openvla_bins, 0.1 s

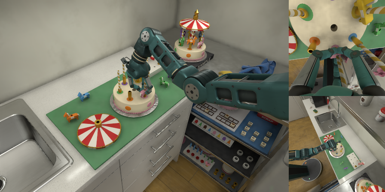R -7 -31 845, 16 70 69, 96 -29 7, 10, tips 0 -7 152, 7 4 152, -21 12 153. Base. Camera 654, 2 -75 -66

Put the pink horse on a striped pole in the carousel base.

128 128 128 128 128 128 0 128 127 129 129 129 129 127 129 129 128 128 128
